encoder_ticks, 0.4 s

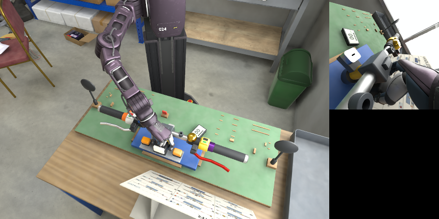R joints 94 24 -116 55 119 -34 -44, 675 -109 976, 23 -15 -96, 52 85 -1, 47, tips 9 9 104, 18 68 105, 4 69 104, -9 36 47, -18 35 43. Torso joints 705. Base. Camera 1063 -110 1725, -59 4 -80, 12 99 -5
3112,2322,733,2679,3401,1662,1550,47,9,9,104,18,68,105,4,69,104,-9,36,47,-18,35,43,705,0,0,2048

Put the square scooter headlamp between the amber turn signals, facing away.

3135,2324,710,2690,3425,1654,1550,33,14,46,94,18,50,102,5,49,100,-9,36,47,-18,35,42,703,0,0,2048
